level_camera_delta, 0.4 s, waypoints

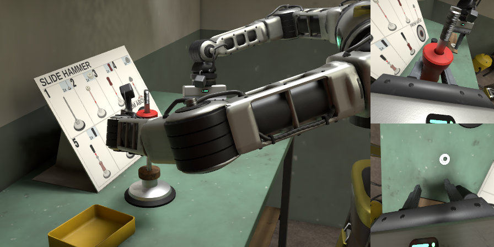R 49 461 1213, 2 97 -24, -100 0 -8, 58. L -84 395 1032, 15 35 93, 99 0 -16, 39. Base. Camera 546, 0 34 94, 100 1 0

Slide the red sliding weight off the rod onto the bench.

R564501593459534503500 L500412500501500500487 B500500500
